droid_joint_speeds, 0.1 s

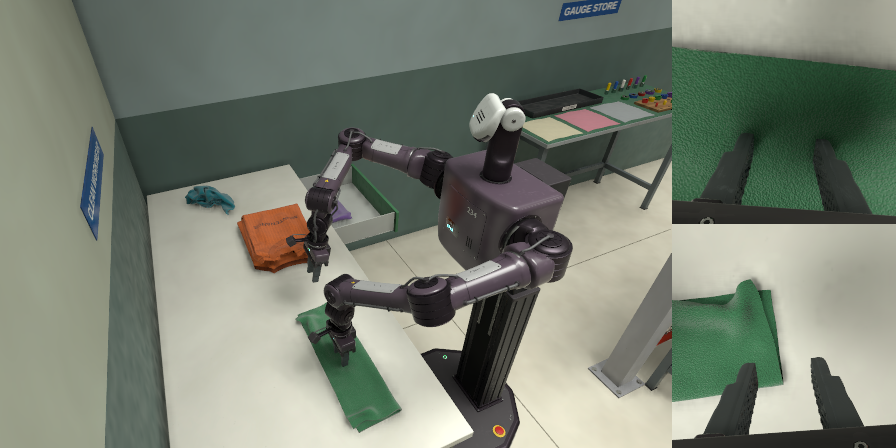R joints 100 54 -107 106 -73 -5 -39, 503 -250 960, 17 0 -99, 1 -100 0, 40. L joints 85 1 -117 67 -63 5 -19, 505 -12 820, 1 0 -100, 5 -100 0, 45. Torso joints 765. Base. Camera 789 726 1921, -29 -75 -60, -93 38 -3

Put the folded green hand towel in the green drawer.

[0.00, -0.01, 0.00, -0.01, 0.00, 0.00, 0.00, 0.64, -0.02, -0.01, -0.01, -0.03, 0.01, 0.00, -0.01, 0.67, -0.001, 0.000, 0.000, 0.00]
